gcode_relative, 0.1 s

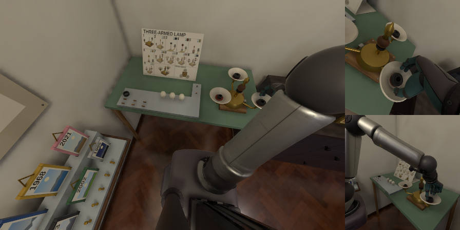R 467 -285 922, 0 0 -100, 100 5 0, 56, tips 15 12 125, 24 83 126, 6 84 125, -10 40 66, -22 39 59. Base. Camera 7 162 1427, 49 7 -87, 14 -99 0

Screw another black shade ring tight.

G91 G1 X-0.1 Y-0.1 Z-3.8 A0.0 B0.0 C0.5 S51.4
M100 (thumb) 0.5 4.1 -1.0
M100 (ring) 0.0 0.5 -1.7
M100 (little) 0.3 0.5 -1.0
